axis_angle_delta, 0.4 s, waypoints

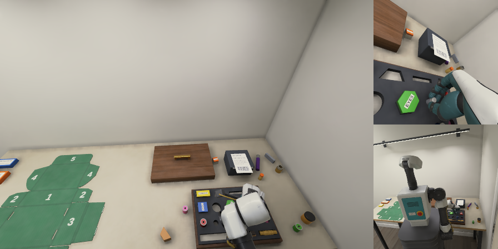R 289 -326 58, -3 -9 -100, 76 -65 4, 4, tips 15 36 124, 23 55 125, 7 54 125, -10 43 56, -22 42 51. Base. Camera 73 -25 706, 75 -19 -63, -25 -97 0

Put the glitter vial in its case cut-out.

position: 0.0 0.1 -0.3; rotation: 0.07 -1.00 -0.01 0.1; gripper: 1.1; thumb: 0.0 -0.5 0.0; index: 0.0 0.4 0.0; middle: 0.0 0.4 0.0; ring: 0.0 0.0 0.0; little: 0.1 0.0 0.0
base: 0.0 0.0 0.0
